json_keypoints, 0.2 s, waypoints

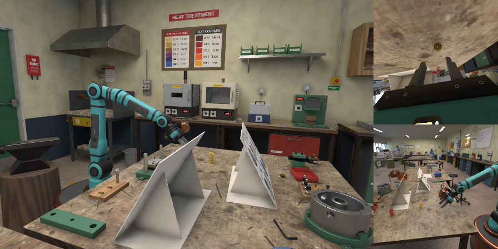R 750 84 74, 72 10 -69, -14 99 0, 49. Base. Camera 1287 -1185 445, -39 91 -17, 92 39 2
{"arm": {"points": [664.3, 72.1, 156.7, 755.2, 50.1, 74.1, 745.4, 118.2, 73.8]}, "base": [0.0, 0.0, 0.000]}

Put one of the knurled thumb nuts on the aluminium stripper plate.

{"arm": {"points": [658.5, 86.8, 139.2, 756.8, 61.0, 66.7, 750.6, 129.6, 66.6]}, "base": [0.0, 0.1, 0.000]}
